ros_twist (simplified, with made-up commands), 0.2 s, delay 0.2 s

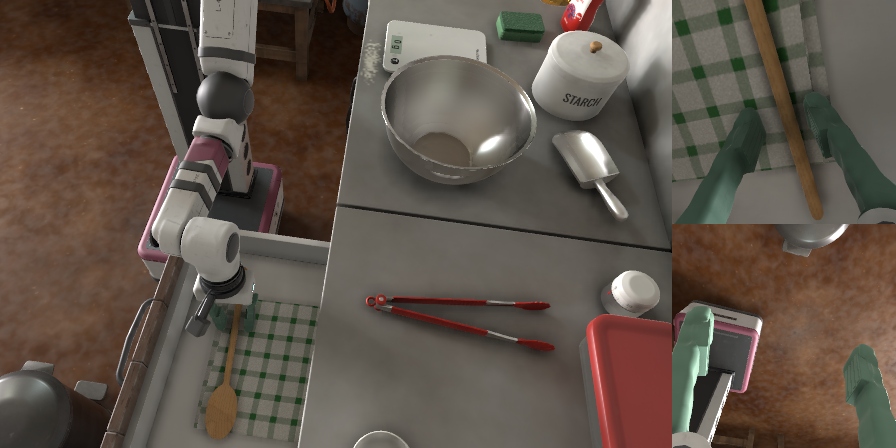R 562 -212 863, 0 0 -100, 0 -100 0, 100. L 546 272 759, 17 6 -98, 6 -100 -6, 32. Camera 829 445 1572, -53 -3 -85, -13 99 5

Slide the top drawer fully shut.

right_twist: {linear: {x: 0.000, y: 0.000, z: 0.000}, angular: {x: 0.00, y: 0.00, z: 0.00}}
right_gripper: {position: 0.100}
left_twist: {linear: {x: -0.004, y: -0.050, z: 0.204}, angular: {x: -0.11, y: 0.07, z: 0.05}}
left_gripper: {position: 0.000}
